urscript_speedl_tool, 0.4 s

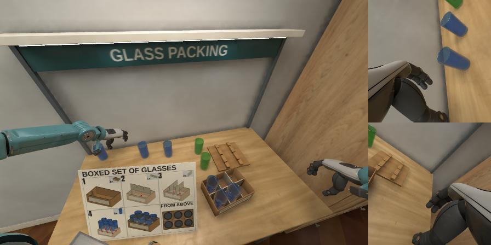R 482 456 230, 0 100 0, 11 0 99, 58, tips 15 10 124, 22 84 126, 4 83 125. L -364 536 489, -24 94 23, -67 1 -74, 64, tips 15 -7 124, 22 -87 125, 4 -87 125. Base. Camera 685, 0 62 78, 100 0 0

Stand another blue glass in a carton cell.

speedl(in_tool([0.000, 0.000, 0.000, 0.00, 0.00, 0.00]), a=5) # right
rq_move(100) # right
set_thumb([0.000, 0.000, 0.000]) # right
set_index([0.000, 0.000, 0.000]) # right
set_middle([0.000, 0.000, 0.000]) # right
speedl(in_tool([-0.160, 0.140, 0.058, 0.06, -0.19, 0.18]), a=5) # left
rq_move(83) # left
set_thumb([0.000, 0.000, 0.000]) # left
set_index([0.000, 0.000, 0.000]) # left
set_middle([0.000, 0.000, 0.000]) # left
set_base([0.000, 0.000, 0.000])
